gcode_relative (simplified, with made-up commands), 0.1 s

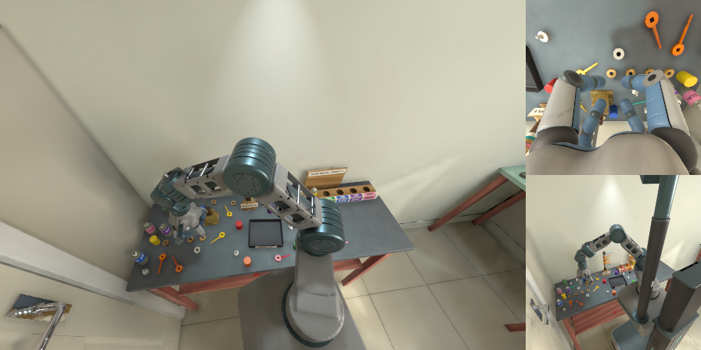R 410 328 111, 7 -1 -100, 77 63 5, 42, tips 0 -31 157, 31 0 158, 0 31 157, -31 0 157. Base. Camera 17 145 789, 66 -16 -73, -23 -97 0

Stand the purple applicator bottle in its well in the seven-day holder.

G91 G1 X8.2 Y22.1 Z0.0 A0.0 B-0.2 C-0.2 S42.2
